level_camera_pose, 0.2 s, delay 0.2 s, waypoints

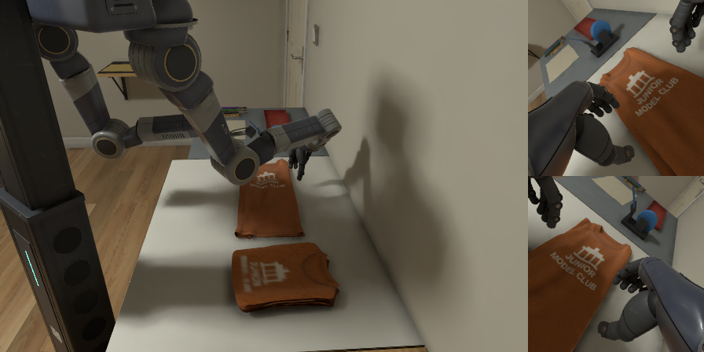R 106 567 1100, -13 99 1, -22 -3 98, 62, tips 15 9 125, 21 85 126, 4 85 125, -13 86 122, -27 88 109. L -77 567 1101, 13 99 1, -23 4 -97, 62, tips 15 -8 124, 21 -86 125, 4 -86 125, -13 -86 121, -27 -84 111. Base. Camera 661, 0 47 88, 100 0 0
R527642525487599501478497598062t500500500i500500500m500500500r500500500l500500500 L481642525513599501477504403062t500500500i500500500m500500500r500500500l500500500 B500500500

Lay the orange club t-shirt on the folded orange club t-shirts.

R524649526487599500478497598061i500501500m500499500l500501500 L484649525513599501477504403063t499500500l499496498
